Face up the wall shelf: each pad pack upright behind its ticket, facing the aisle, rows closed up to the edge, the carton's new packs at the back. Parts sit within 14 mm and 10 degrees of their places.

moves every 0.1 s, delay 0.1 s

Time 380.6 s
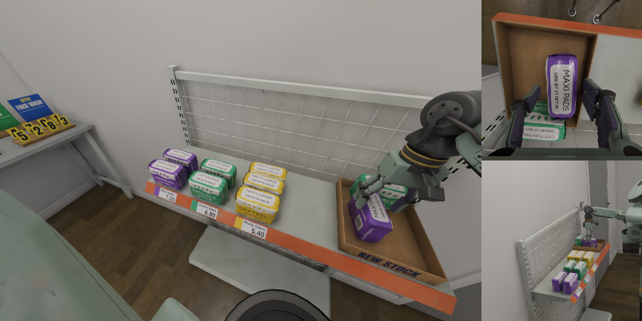C540 R589591313500600500404500529074e594555227

R500509500
R500505500
hold
hold
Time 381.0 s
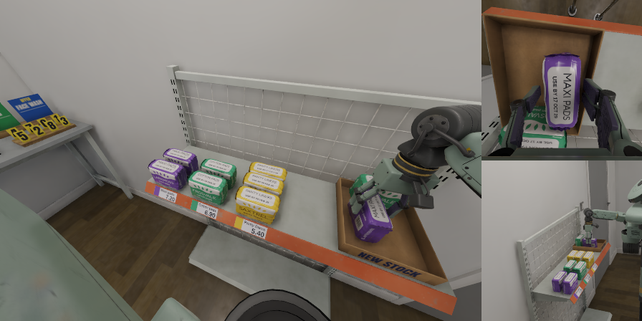C540 R589596313500600500404500529074e594558226

R500499500500500500474
R500500500
hold
hold
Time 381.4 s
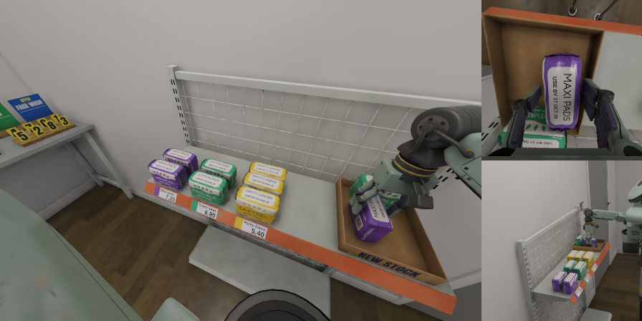C540 R589596313500600500404500529064e594558226

hold
hold
R500500500500500500497
hold
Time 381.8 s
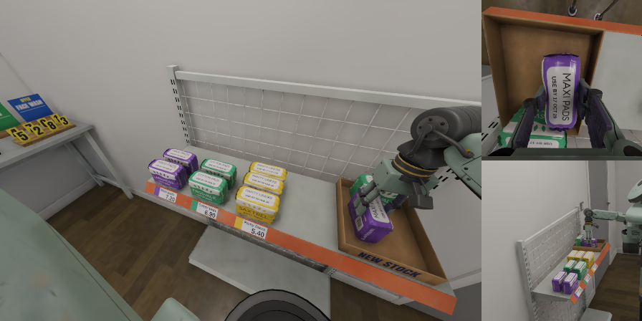C540 R589596313500600500404500529048e594558226

R500500500500500500490
hold
R500500500500500500504
hold
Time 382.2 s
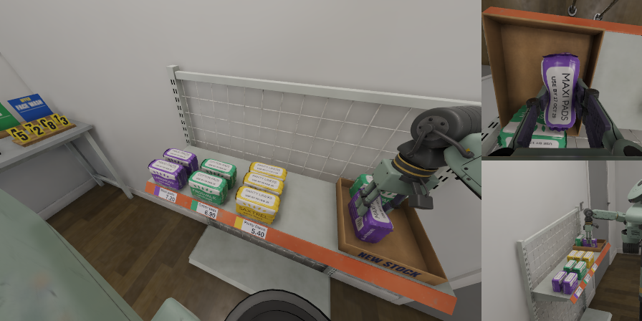C540 R589596313500600500404500529040e594558226

hold
hold
R500500500500500500497
hold
